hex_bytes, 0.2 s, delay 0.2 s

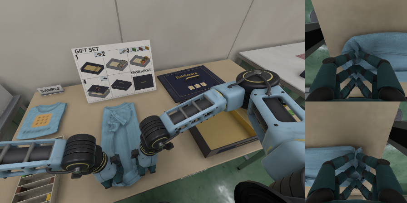R -36 521 166, -18 98 -6, 29 0 -96, 0, tips 18 -10 128, 19 6 126, -19 7 127, -19 -9 128. L -132 522 137, 18 98 6, -30 0 95, 1, tips 19 11 128, 19 -6 126, -19 -4 126, -19 5 126. Base. Head -17 46. Camera 555, 0 72 69, 100 0 0

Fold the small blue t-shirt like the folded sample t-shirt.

7C47D7702800800800FFF8008008008008008008008008008008008007D482B6F1800800800FFF800800800800800800800800800800800800800800800800800
